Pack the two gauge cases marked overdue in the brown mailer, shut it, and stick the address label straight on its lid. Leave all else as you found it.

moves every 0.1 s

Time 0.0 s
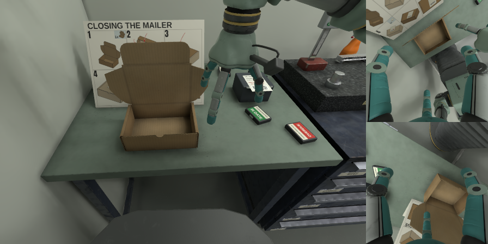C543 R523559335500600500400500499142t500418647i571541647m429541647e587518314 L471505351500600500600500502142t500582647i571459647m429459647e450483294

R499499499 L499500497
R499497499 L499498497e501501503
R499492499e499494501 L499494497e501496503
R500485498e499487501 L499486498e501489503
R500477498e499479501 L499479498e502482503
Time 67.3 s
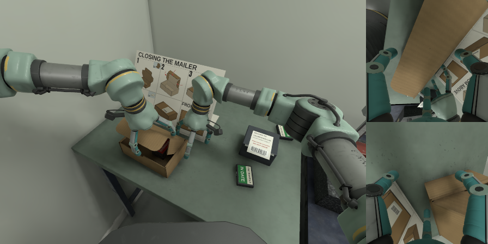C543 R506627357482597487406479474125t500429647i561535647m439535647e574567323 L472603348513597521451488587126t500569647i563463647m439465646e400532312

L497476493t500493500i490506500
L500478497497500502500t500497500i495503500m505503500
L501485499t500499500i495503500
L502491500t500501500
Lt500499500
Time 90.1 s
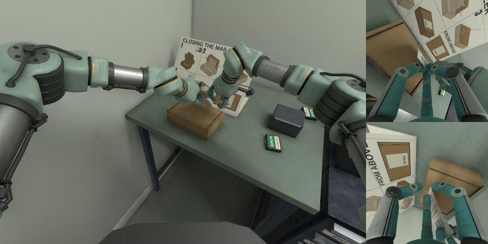C543 R537608398495593537420519443023t500480646i517510647m483510647e584554321 L514599394547564561539423551000t500508646i506496645m494496645e429537323

hold
R499499498 L501507501500501501500
L502514503500502501500
L500518500
R498499499 L496517495
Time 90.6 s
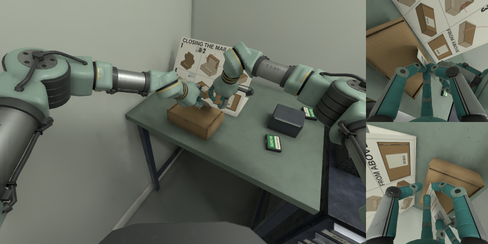C543 R537608398495593537420519443023t500480646i517510647m483510647e584554321 L514604395547565560540424550000t500508646i506496645m494496645e431540324

R495501501 L493516491
R491503504 L492516489
R486506509 L492516489
R481508513 L492518489
R478510516 L493519491
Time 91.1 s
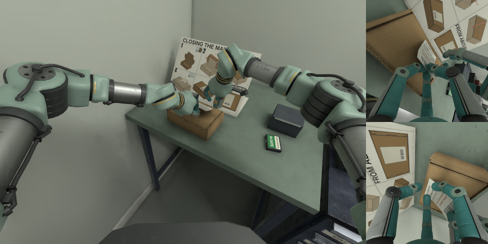C543 R532611402495593537420519443023t500480646i517510647m483510647e579555323 L511612391547564560541424550000t500508646i506496645m494496645e426546324

R477510518 L494520492
R477511518 L497519494e500516501
R478510516 L498518495
R485507510 L499511496
hold
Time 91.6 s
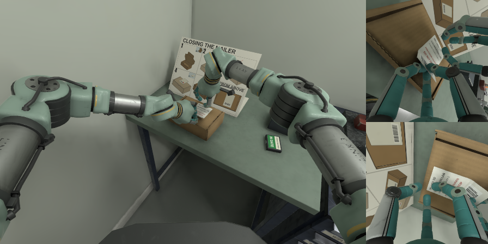C543 R523616410495593537420519443023t500480646i517510647m483510647e563558326 L510620389548564560540424550000t500508646i506496645m494496645e425553323

hold
hold
hold
R500498498
hold
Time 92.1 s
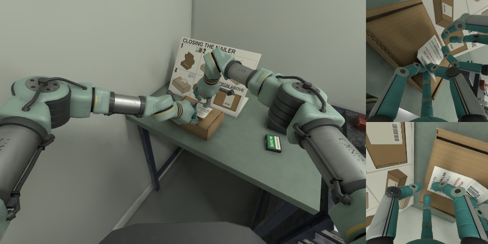C543 R523616410495593537420519443023t500480646i517510647m483510647e562558326 L510620389548564560540424550000t500508646i506496645m494496645e425553323

hold
hold
hold
R499505498
R499512498 L500498499
R501515497
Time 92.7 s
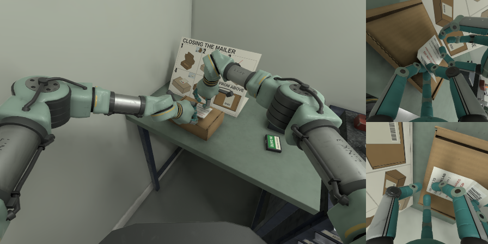C543 R523619410495593537420519443023t500480646i517510647m483510647e561559326 L510620390548564560540424550000t500508646i506496645m494496645e425553323

R505513494 Lt500493496i493505495m508505495
R513508490 Lt500498499i497502499m503502499
R517505488 Lt500501500i501500500m499500500
R506503496i507501503 L501497498t500502500i502499500m498499500
R489502507i509502504 Lt500503500i503498500m497498500
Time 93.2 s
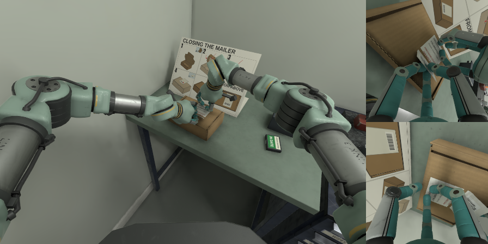C543 R526621408495593538420519443019t500480646i511508644m483510647e567562326 L510619390548564560540424550003t500510646i508495645m492495645e425553324

R478502515i511502504
R473502517i510505505 Lt500502500
R477503512i509507505 L498499500
R487503498i509508505 Li500500499
R498504485i509509505 Li501500499
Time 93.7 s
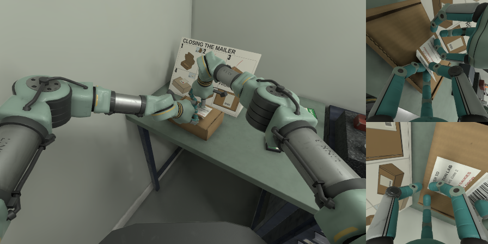C543 R518621414496593537420519443021t500480646i515504644m483510647e549561327 L511619390548564560540423550007t500512646i508494644m490494645e426553324

R505504476i510511506 L501498499
R507504475i511512506
R506504480i513512506 L501497498i503500501
Ri515512506 L499497498
Ri517511507 L498497498
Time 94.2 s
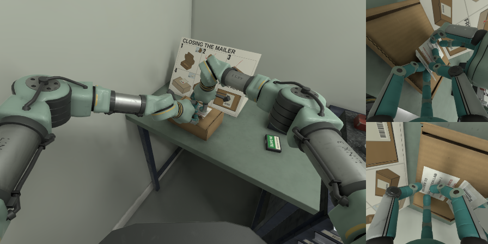C543 R520621407495592538420519443020t500480646i511509644m483510647e563561326 L511619390548564560540424550008t500512646i510493645m490494645e425553324

Ri518511507 L497497497
Ri520511507 L497497496499500501500t500501500
Ri521511507 L498497496i501500501m499500500
Ri521512507 L499498497t500502500m498500500
R500505497499501500500i522512507 Li501499501m498499501
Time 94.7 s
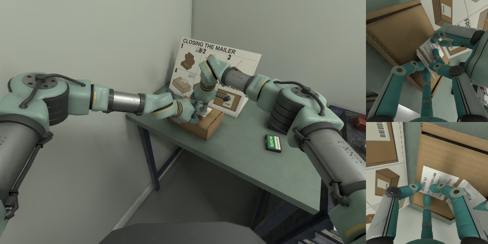C543 R520620407495592538420519443021t500480646i513509645m483510647e563561326 L510618389547565559541424551010t500513646i511494645m490494645e425551324

Ri523512507 Li501499501m498499501
Ri523512507
Ri524513507
Ri524513507
Ri525513507
hold
Ri526514506 L501499499
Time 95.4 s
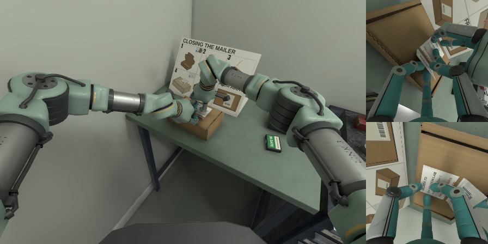C543 R520620407495592538420519443022t500480646i515509646m483510647e563561327 L510618389547565559541424551012t500514646i512493646m488493646e425551324

Ri526514506
Ri526514506
Ri526514506
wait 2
Ri526514506 L499498497499500501500
L497496494497500502500
